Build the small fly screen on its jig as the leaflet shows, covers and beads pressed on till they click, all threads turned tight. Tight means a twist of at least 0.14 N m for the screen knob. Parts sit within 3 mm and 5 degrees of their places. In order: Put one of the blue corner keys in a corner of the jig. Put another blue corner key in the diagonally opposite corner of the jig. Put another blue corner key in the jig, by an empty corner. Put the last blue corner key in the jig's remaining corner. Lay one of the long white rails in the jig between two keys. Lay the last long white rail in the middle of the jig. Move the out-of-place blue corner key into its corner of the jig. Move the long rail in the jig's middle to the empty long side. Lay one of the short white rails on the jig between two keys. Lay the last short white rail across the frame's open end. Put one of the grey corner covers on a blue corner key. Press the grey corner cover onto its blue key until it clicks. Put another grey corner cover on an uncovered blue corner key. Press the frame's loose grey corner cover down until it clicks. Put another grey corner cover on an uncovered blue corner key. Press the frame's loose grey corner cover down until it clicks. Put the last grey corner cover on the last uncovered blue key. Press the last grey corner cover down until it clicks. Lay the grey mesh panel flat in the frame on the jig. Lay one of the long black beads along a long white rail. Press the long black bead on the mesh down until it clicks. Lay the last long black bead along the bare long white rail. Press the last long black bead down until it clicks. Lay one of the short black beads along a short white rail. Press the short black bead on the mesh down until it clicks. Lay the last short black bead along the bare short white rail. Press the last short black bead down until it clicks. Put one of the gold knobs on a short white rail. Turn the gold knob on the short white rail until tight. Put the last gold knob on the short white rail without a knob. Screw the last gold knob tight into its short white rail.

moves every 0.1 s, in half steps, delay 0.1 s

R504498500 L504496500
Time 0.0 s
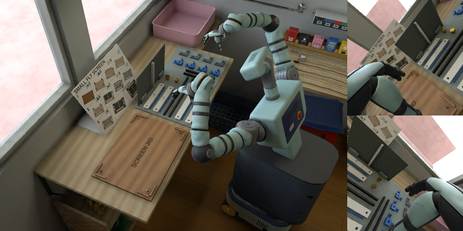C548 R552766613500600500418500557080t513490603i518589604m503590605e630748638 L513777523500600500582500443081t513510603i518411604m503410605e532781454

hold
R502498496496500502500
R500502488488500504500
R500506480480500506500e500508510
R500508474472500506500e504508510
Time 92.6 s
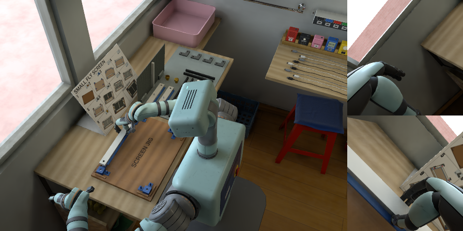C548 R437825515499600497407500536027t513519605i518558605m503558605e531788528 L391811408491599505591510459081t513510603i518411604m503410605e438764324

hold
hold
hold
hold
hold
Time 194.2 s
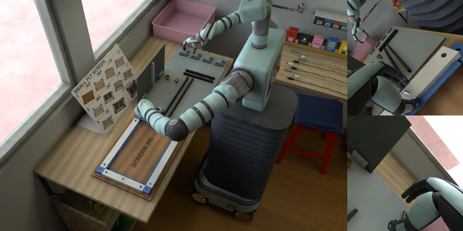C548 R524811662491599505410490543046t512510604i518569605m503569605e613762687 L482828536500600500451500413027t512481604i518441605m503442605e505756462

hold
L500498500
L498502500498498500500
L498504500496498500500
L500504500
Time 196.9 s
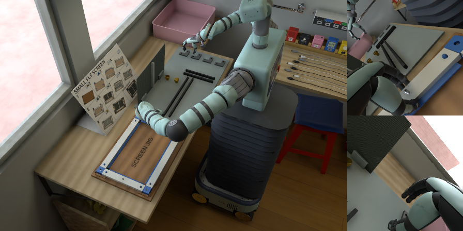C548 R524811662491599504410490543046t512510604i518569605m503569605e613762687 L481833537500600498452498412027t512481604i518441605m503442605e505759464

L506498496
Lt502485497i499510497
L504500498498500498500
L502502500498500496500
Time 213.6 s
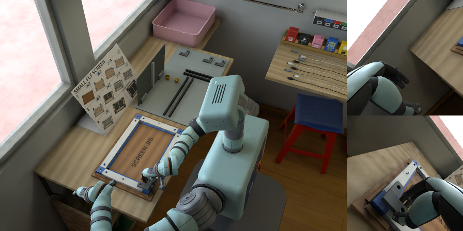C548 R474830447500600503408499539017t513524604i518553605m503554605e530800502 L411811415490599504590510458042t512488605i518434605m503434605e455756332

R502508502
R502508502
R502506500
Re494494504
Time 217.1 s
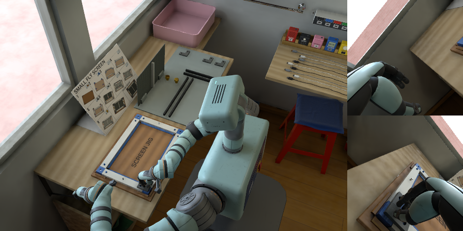C548 R470828442501600500408501540005t513529605i518546606m504547606e527799497 L411811415491599504590510458042t512488605i518434605m503434605e455756332

Rt500505500
R502502502t499505500
R502508502t500504499i499497499
R502510500t501510496i499493497m500497499
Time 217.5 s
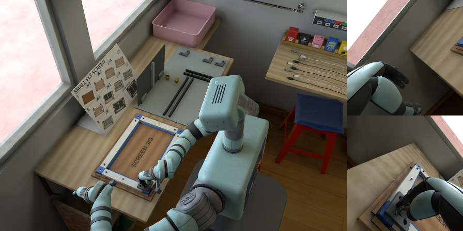C548 R470829442501600500408501540000t513534605i518543605m504542605e527799497 L411811415490599504590510458042t512488605i518434605m503434605e455756332

R504512500t501509497i499494498
R504516502t502514494i499491496m500496498
Rt503516493i499489495m500495497
R500514502m500495498
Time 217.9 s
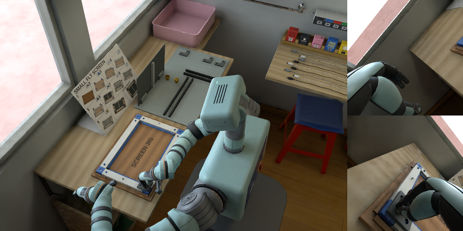C548 R470830442500600500408500540000t512536604i518541605m504541604e527799497 L411811415490599504590511458042t512488605i518434605m503434605e455756332

Ri498491496
Rt503512496i496496499m501497499
Rt503511496m501498499
R500496502500500500500t503510496i498496498
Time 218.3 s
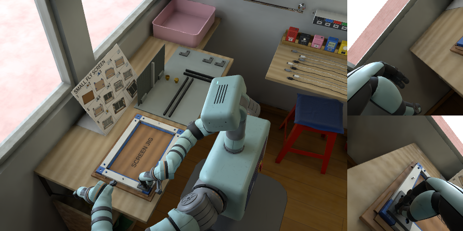C548 R470830442501600500408501540000t511536604i518539604m504540605e527799497 L411811415490599504590511458042t512488605i518434605m503434605e455757332

R506478512t503515494i499491496m500496498
R514458526
R528460552502500502500t503507497i499498499m500501499e526504536
R542472578t502490501i499512502m500512501e540498566
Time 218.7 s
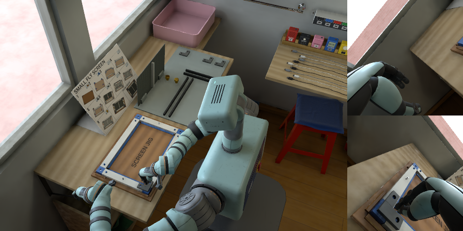C548 R472825446501600499408501540000t511539603i518539604m503541605e529800498 L410812415491599504590510458042t512488605i518434605m503434605e455756332

R548486594t502478502i500521502m500518501e552490584
R548496600t502478501i501521501m500519500e560480590
R546498600i500515499e566470592
R546500600t500493500e570460590
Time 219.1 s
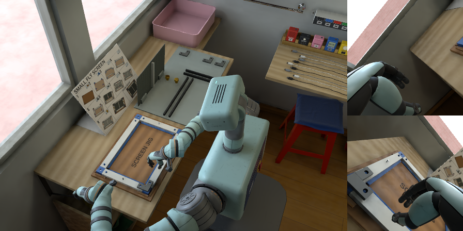C548 R482822466500600500408500540027t513520605i518559606m503560605e540798516 L411811415490599504590510458042t512488605i518434605m503434605e455756332

R546500598e576450588
R548498598500502500500e582440582
R548498598e586430574
R546500598e588422564
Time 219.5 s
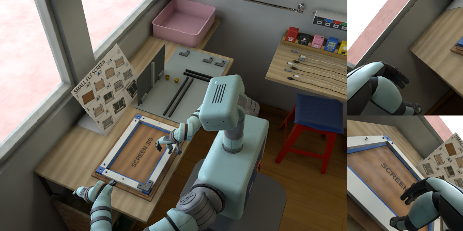C548 R492823488500600500408500540035t513515605i518563605m503563605e557788535 L411811415490599504590510458042t512488605i518434605m503434605e455756332

R546500598e588414552
R546500598e586406540
R546498598
R548498598
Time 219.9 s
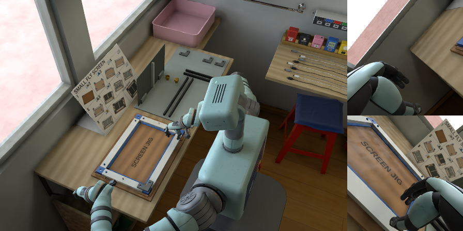C548 R500823507500600500408500540035t513515605i518563605m503563605e577769547 L411811415490599504590510458042t512488605i518434605m503434605e455756332

R548500596500502500500
R546500596
R546498596
R546498596
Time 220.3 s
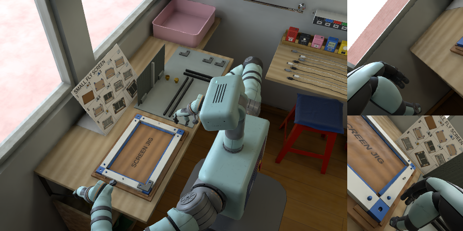C548 R512823531500600500409500541035t513515605i518563605m503563605e592747549 L411811415490599504590510458042t512488605i518434605m503434605e455756332

R546498596
R546498596
R544498594
R546498596502502500500
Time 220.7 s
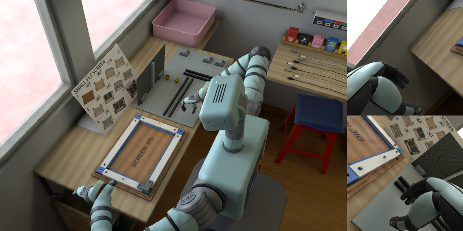C548 R522823553500600500409500541035t513515605i518563605m503563605e597730547 L411811415490599504590510458042t512488605i518434605m503434605e455756332

R546500596
R544500590
R532498566
R518496538
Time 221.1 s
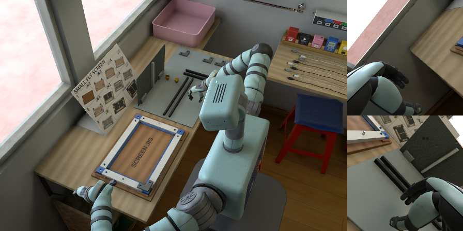C548 R531824573500600500409500541035t513515605i518563605m503563605e598725545 L411811416490599504590510458042t512488605i518434605m503434605e455756332

R512498522
R510496518e484490502
R508496522500502500500e476488506
R510494526e474484504
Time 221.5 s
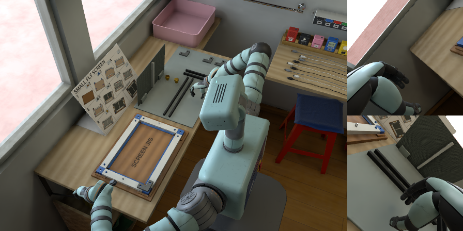C548 R534824579500600501409499542036t513515605i518563605m503563605e596725546 L411811416490599504590510458042t512488605i518434605m503434605e455756332

R514496524500500500500
R516496522500498498500
R524498538
R536498568e478512510
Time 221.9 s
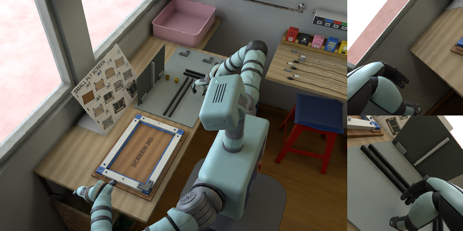C548 R536824585499600500409499542036t513515605i518563605m503563605e592722547 L411811416490599504590510458042t512488605i518434605m503434605e455756332

R542498586e478524512
R544498590e476534514
R538498580e478538512
R532498564502502500500e478538512
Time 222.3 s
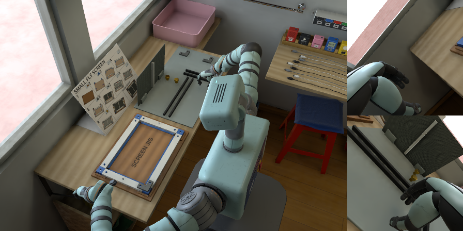C548 R545824604500600500409500541036t513515605i518563605m503563605e587727549 L411811416490599504590510458042t512488605i518434605m503434605e455756332

R522498542e480530510
R510496516e488512504
hold
R500494498
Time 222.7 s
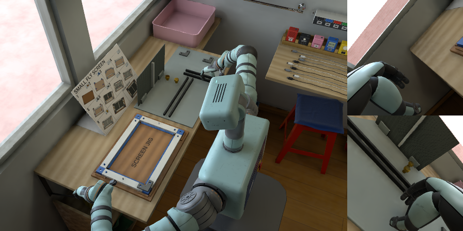C548 R549824611500600500409500542036t513515605i518563605m503563605e583732551 L411811416490599504590510458042t512488605i518434605m503434605e455756332

hold
B501497500
B503489500
B506477500
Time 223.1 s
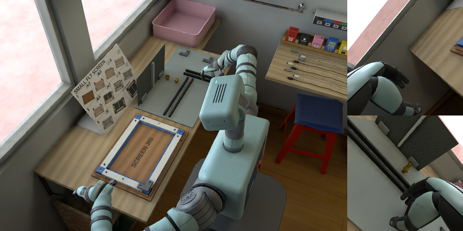C548 R549824612500600501409500542036t513515605i518563605m503563605e583732551 L411811416490599504590510458042t512488605i518434605m503434605e455756333

B508465500
B511455500
B513447500
B515442500
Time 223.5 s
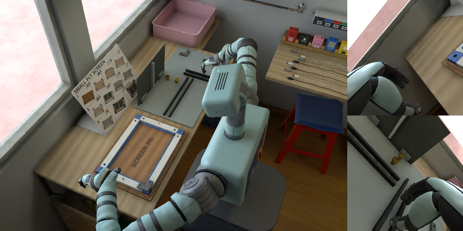C548 R552823625500600501409500542036t513515605i518563605m503563605e586733566 L414811430491599505590510458042t512488605i518434605m503434605e458757347

B516439500
B515440500
B514442500
B514446500
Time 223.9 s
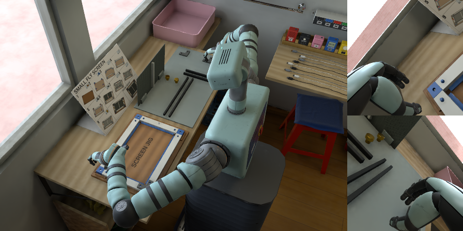C548 R558824656500600500409500542036t513515605i518563605m503563605e591732592 L420811461490599504590510458042t512488605i518434605m503434605e463756374

B512453500
B510462500
B507473500
B504485499
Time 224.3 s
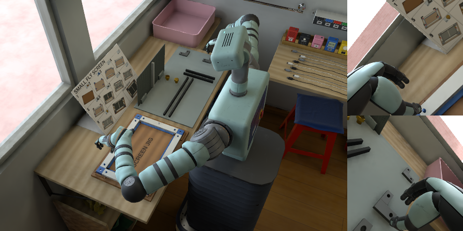C548 R561825675500600500409500542036t513515605i518563605m503563605e596732613 L423811479490599504590510458042t512488605i518434605m503434605e467756395

hold
hold
hold
hold
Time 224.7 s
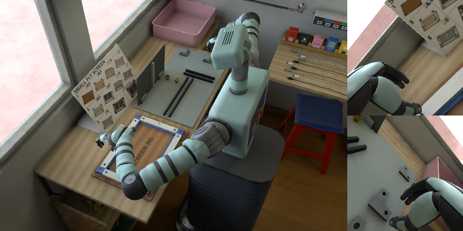C548 R562824678500600501409500542036t513515605i518563605m503563605e597731617 L424811482490599504590510458042t512488605i518434605m503434605e468756398

hold
hold
hold
hold
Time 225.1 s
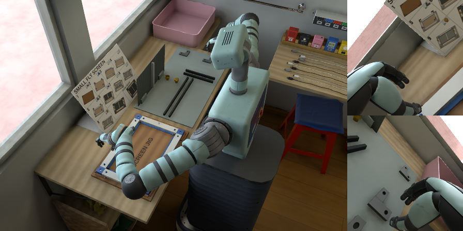C548 R562825678500600500409500542036t513515605i518563605m503563605e596732617 L424811483490599504590510458042t512488605i518434605m503434605e468756399

hold
hold
R498518496
R494538496
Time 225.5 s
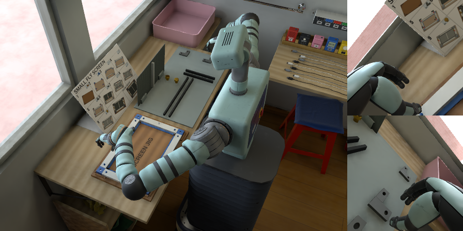C548 R562824678500600501409500542036t513515605i518563605m503563605e596732617 L424811482490599504590510458042t512488605i518434605m503434605e468756399

R496546496
R496546494
R498538494500500500500
R500526496
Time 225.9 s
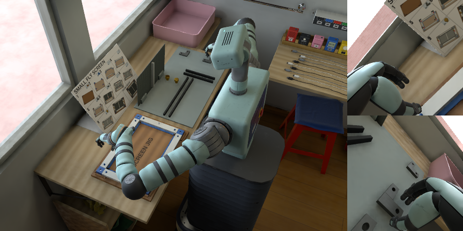C548 R561835677500600500409500542036t513515605i518563605m503563605e593740618 L424811482490599504590510458042t512488605i518434605m503434605e468756399

R500512498
hold
hold
hold
hold
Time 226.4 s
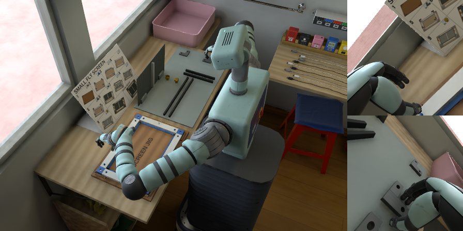C548 R561838677500600500409500542036t513515605i518563605m503563605e591744618 L424811482490599504590510458042t512488605i518434605m503434605e468756399

Rt500504500i500498500m500498500
Rt500506500i500496500m500495500
Ri500496500
Rt500506499i500496500m500495500
Rt500506499i500496500m500495500
Ri500496500m500495500
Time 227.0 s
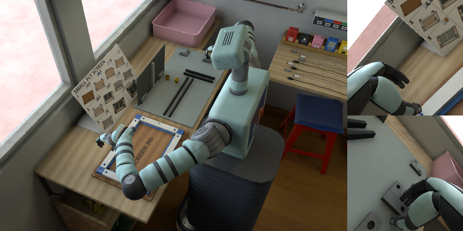C548 R561838677500600500409500542029t513517605i518560605m503559605e591744618 L424811482490599504590510458042t512488605i518434605m503434605e468756399

Rt500504500i500496500m500495500
Rt500504500i500496500m500495500
Rt500499500i500495500m501500500
Ri500495500m500501500
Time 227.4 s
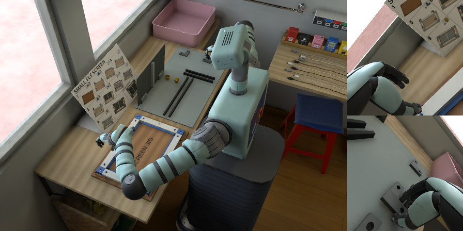C548 R560838677500600500409500542020t513521605i518555605m503553605e591744618 L424811482490599504590510458042t512488605i518434605m503434605e468756399

Rt500504499i500499499m500498499
Rt501512498i500496499m500495499
Rt502517496i499492497m500494498
Rt502517495i499491497m500494498
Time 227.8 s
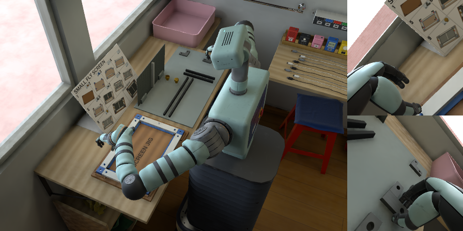C548 R560838677500600500409500542019t513521604i518554605m503553605e591744618 L424811482490599504590510458042t512488605i518434605m503434605e468756399

R500494498t501516495i499489496m500493497
R500472496500498500500
R498446488500494500500
R488436460500486500500i500490497
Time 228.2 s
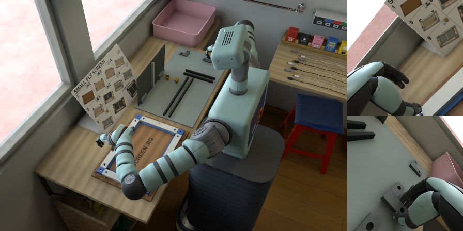C548 R560837677500600500409500542017t513524604i517553605m503553605e592742618 L424811482490599504590510458042t512488605i518434605m503434605e468756399

R478440432500476500500
R470458412500470500500
R464478400498468500500
R462490396498468500500
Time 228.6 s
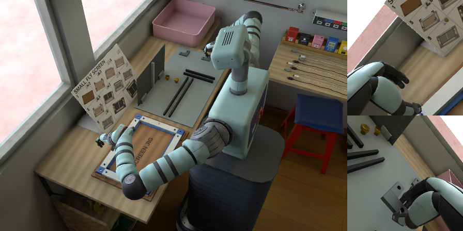C548 R556825664500600501404500527017t513523604i517553605m503552605e600728616 L424811482490599504590510458042t512488605i518434605m503434605e468756399

R464494396498468500500
R464496396498468500500
R464496394498470500500
R462494394498470502500
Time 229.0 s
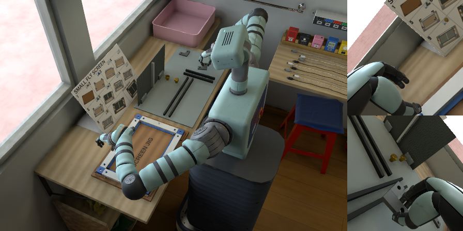C548 R547824642501600501400501504017t513523604i517553605m503552605e605723613 L424811482490599504590510458042t512488605i518434605m503434605e468756399

R462494394498468502500
R464494396498468500500
R464494396498468500500
R462494396500468500500
